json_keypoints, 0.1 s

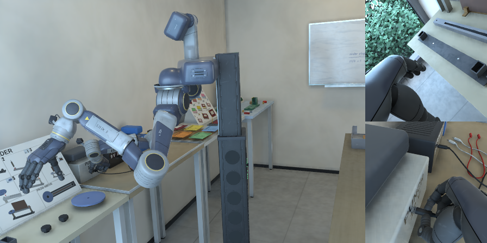R 585 -149 33, 50 -18 -85, -34 -94 0, 0, tips 17 36 106, 18 57 108, 7 45 63, -10 43 56, -22 42 51. L 443 511 242, 7 0 -100, -58 -81 -4, 96, tips 15 12 123, 21 -106 124, 4 -106 125, -13 -107 122, -28 -104 102. Base. Camera -167 1441 610, 17 -96 -20, -98 -16 -7
{"right": {"points": [525.0, -126.7, 134.8, 588.2, -139.4, 33.0, 581.4, -158.2, 33.1], "thumb": [17.1, 36.3, 105.8], "index": [18.4, 57.0, 108.2], "middle": [6.8, 44.9, 62.9], "ring": [-9.9, 42.6, 56.2], "little": [-21.7, 41.7, 51.0]}, "left": {"points": [435.2, 511.5, 361.9, 409.6, 463.8, 240.2, 477.0, 558.1, 244.3], "thumb": [15.0, 12.0, 123.1], "index": [21.1, -105.6, 124.2], "middle": [4.0, -106.2, 125.3], "ring": [-12.6, -106.9, 121.5], "little": [-28.1, -104.4, 102.2]}, "base": [0.0, 0.0, 0.000]}

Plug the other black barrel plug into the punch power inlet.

{"right": {"points": [532.7, -127.2, 136.2, 596.6, -139.5, 34.9, 589.8, -158.3, 34.9], "thumb": [20.9, 56.2, 92.9], "index": [23.4, 36.6, 93.8], "middle": [6.8, 45.0, 62.8], "ring": [-10.0, 42.7, 56.0], "little": [-21.5, 42.2, 51.1]}, "left": {"points": [435.7, 511.5, 361.6, 410.0, 464.0, 239.8, 477.4, 558.3, 244.0]}, "base": [0.1, 0.0, 0.000]}
